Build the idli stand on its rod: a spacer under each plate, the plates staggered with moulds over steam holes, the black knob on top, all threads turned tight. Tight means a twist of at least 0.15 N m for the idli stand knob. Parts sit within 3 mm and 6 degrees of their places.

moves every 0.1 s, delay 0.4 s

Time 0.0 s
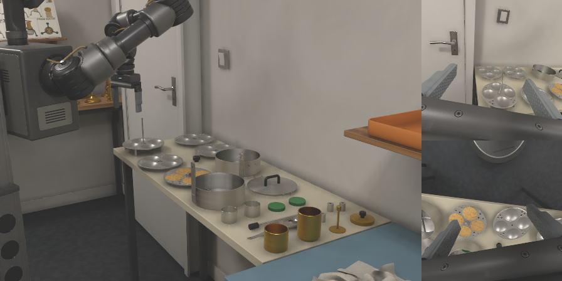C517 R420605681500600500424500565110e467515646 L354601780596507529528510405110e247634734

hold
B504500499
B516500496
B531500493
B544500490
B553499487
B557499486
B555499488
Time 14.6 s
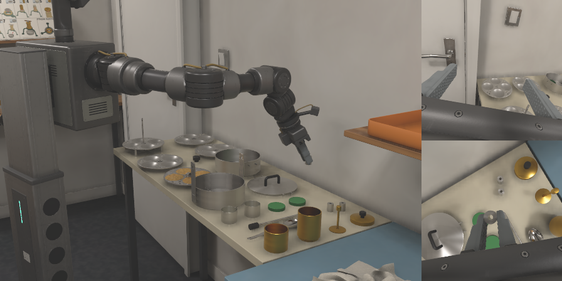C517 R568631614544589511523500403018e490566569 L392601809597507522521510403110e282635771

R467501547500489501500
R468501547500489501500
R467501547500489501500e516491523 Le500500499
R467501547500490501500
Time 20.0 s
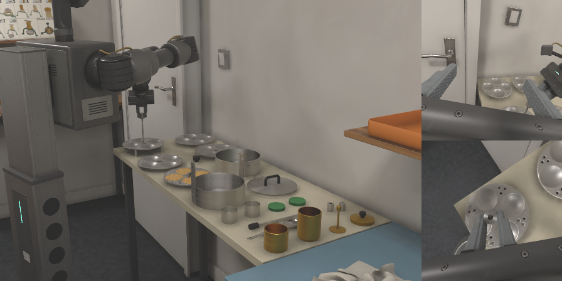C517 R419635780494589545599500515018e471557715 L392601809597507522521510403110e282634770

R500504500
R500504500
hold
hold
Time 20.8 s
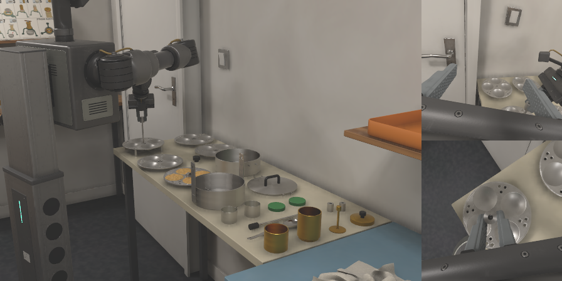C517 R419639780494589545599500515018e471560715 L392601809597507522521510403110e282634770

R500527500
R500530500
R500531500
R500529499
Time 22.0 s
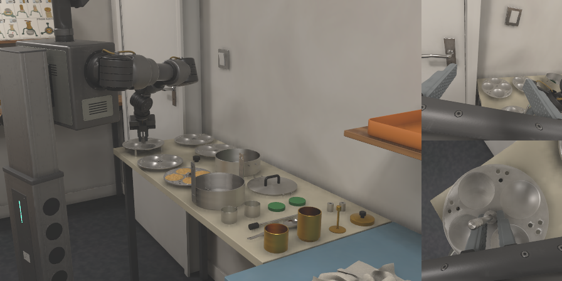C517 R419662780494589545599500515018e470577715 L392601809597507522521510403110e282634770

hold
hold
R501494497500500500494 L500500501499499501460
R503486493 L500501503498498503460
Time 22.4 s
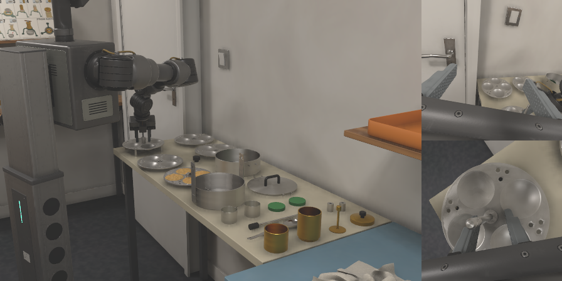C517 R419663780494589545599500515042e470577715 L392601809597507522521510403110e282634770

R510476488500501500500 L500501506496495506460
R519470483500503500500 L499502508493493508465
R533472483500505500500 L499503511491492510500
R545480486500505500500e532479477 L499503512491491512500
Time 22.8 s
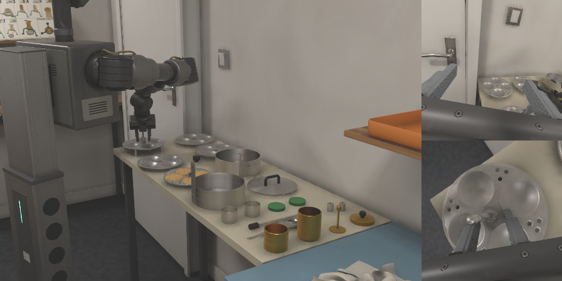C517 R419661779494589545599500515036e470577715 L392601810597508523522510403102e282634771

R554490491499506500500 L499503512491490512500
R557497494499506501500 L499503512491490512500
R558499495500506501500 L498504512490491512500
R556499495500506500500 L497504512490491512500
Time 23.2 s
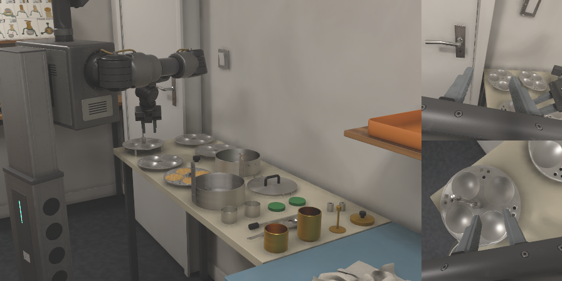C517 R430650773496589545600500510036e479568710 L391602814592523531531503405060e280626780

R556500495500507499500 L496503512490490512500
R556500496500506500500 L495503513491490512500e527463530
R552500496500505500500 L496503511491491511500e527469524
R548500496500505500500 L498502509492492510500e521466520
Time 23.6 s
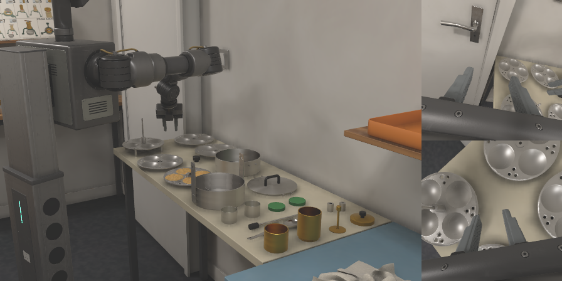C517 R454648769499589545600500501036e493565697 L391604819581544539544497410060e280604797

R544500497500505500500 L498501508492492509500e516458516
R542500496499505500500 L497501509492492510500e515452513
R540501497500505499500 L497501509492492510500e515452510
R534509498500505499500e504502494 L496502509492492510500e516454507
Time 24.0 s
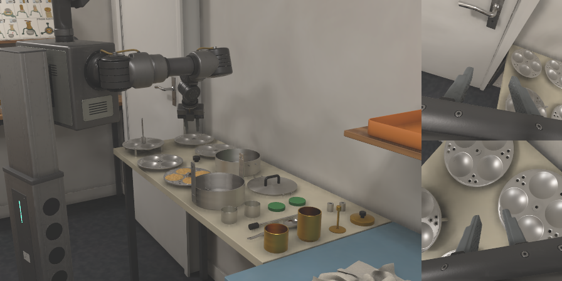C517 R477648767503589545600500492036e501565686 L389605824566562542557494418060e290588809

R525516500500504500500e501509497 L496503509491491511500e519455505
R514514502 L496502510491491512500e522457504
R506512501500501500500 L495502510491491511500e522464502
R501506500 L496501508493492509500e519473501
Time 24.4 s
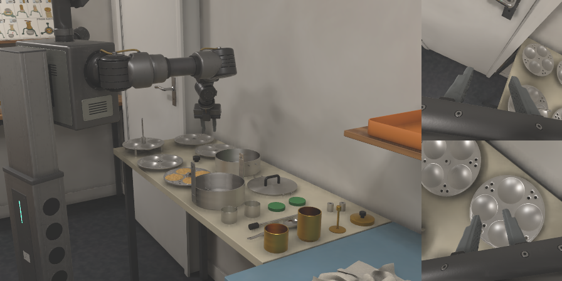C517 R495649766507590544599500485036e505565679 L388606828551575542568494427060e296569814

L497500505495494508500e517480501
R499500500 L498500503496496505500e512486500
L499500502498498503500
hold
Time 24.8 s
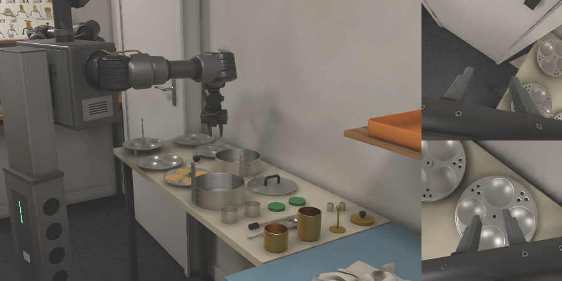C517 R501655766508590543598500482036e505568679 L387607832533587537578497437060e304551816

hold
L500500500500500500500
hold
R500500500
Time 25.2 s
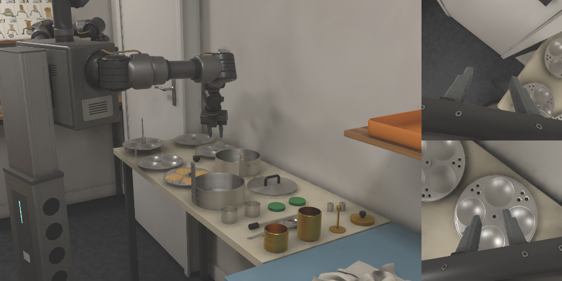C517 R501655766508590544598500482036e505569679 L386607834525591534581500441060e309545816

R500504501
R500509501
R500517502
R500523503
R500523503
R501518502
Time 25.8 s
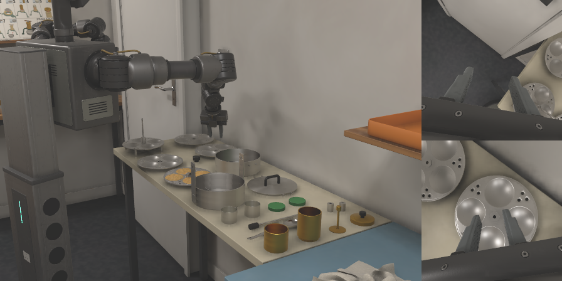C517 R501655766508590544598500482036e505569680 L386607834525591534581500441060e310545816

R501513501
R500510500
R499507500
R500505500
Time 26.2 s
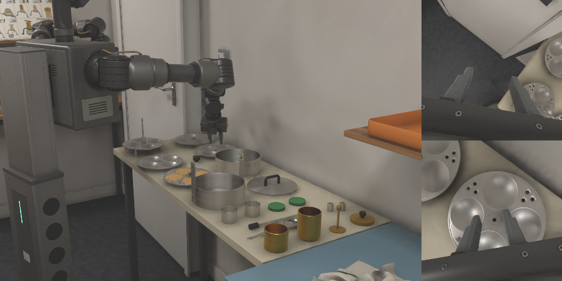C517 R501664767508590544598500482036e503575682 L386607834525591534581500441060e310545816

R500503500
hold
R500501500500500500464
hold
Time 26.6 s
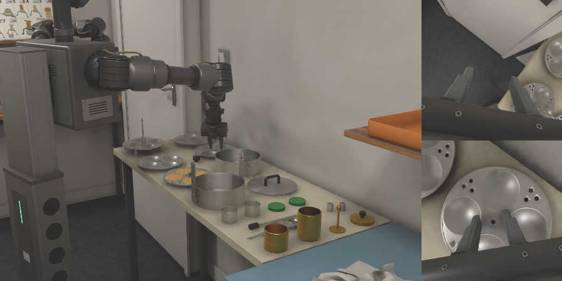C517 R501669768508590544598500482036e502578682 L386607834525591534581500441060e310545816

hold
hold
hold
hold
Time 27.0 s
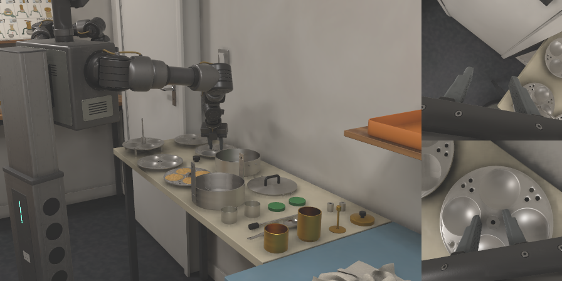C517 R501669768508590544598500482034e502579682 L386607834525591534581500441060e310545816

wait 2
R500495500
R500487500
R500471501500499500500
R498458500
R495450500500498500500
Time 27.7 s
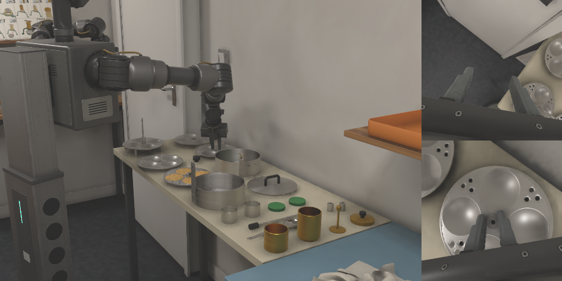C517 R501669768508590544598500482020e502579682 L386607834525591534581500441060e310545816

R490447501500498500500
R482450503499497500500
R473453505499496500500e494466507
R463460506500495500500e491471511
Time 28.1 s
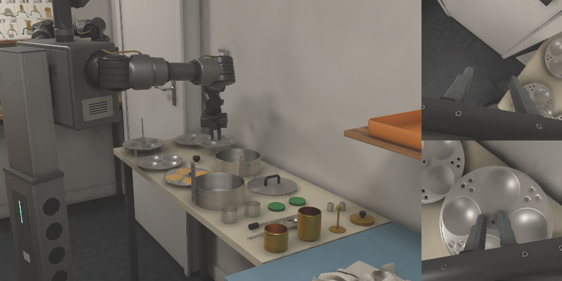C517 R500655768508590544599500483020e504572681 L386607834525591534581500441060e310545816

R456468507500495500500e489477513
R451479508500495500500e486486518
R448486509500495500500e483488521
R446493509500495501500
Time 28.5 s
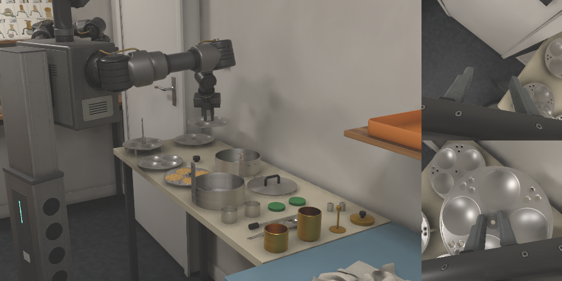C517 R491635770506590544599500488020e503557681 L386607834525591534581500441060e310545816

R445497509500495501500
R445500509500495500500
R444500509500494500500
R445500508500494500500
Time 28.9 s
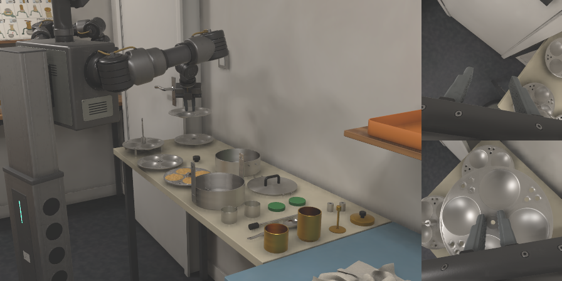C517 R470626773502590544600500495020e497550689 L386607834525591534581500441060e310545816

R446499508500495500500
R447499508500495500500
R451500508500495500500
R461505506
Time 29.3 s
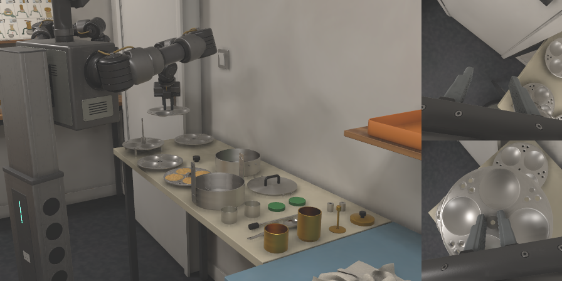C517 R446626778499590544600500503020e487549701 L386607834525591534581500441060e310545816

R472510504500498501500
R485511502500498501500
R495510501
hold
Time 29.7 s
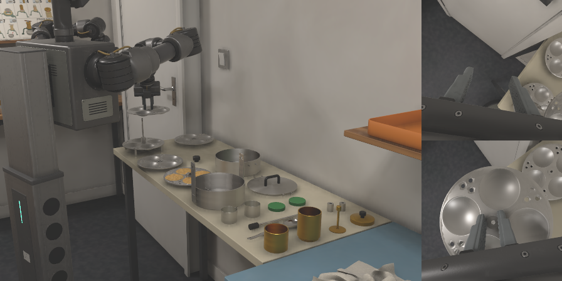C517 R424626782496590544599500511020e474549712 L386607834525591534581500441060e310545816

R500502499
hold
hold
hold
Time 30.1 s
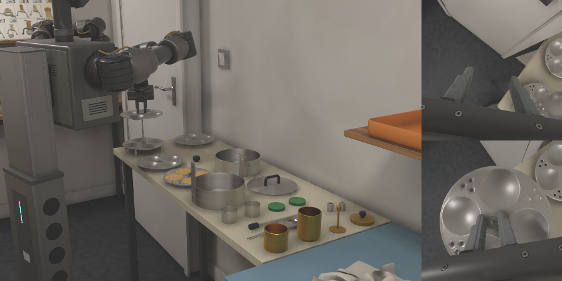C517 R419631783494590544599500512020e469552716 L386607834525591534581500441060e310545816

R501502499
R501504499
R500505500
R500505500
R500505500
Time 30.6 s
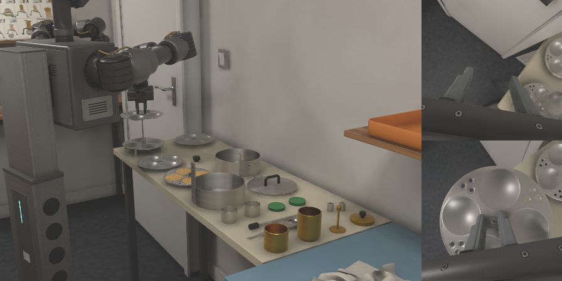C517 R418631783494590544599500512020e469553716 L386607834525591534581500441060e310545816

R500505500
R500505499
R500505499
R500505500
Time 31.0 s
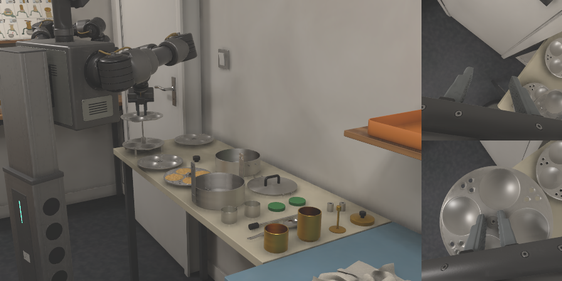C517 R419633782494590544599500512020e469554716 L386607834525591534581500441060e310545816

R500505500
R500505499
R500505499
R500505500
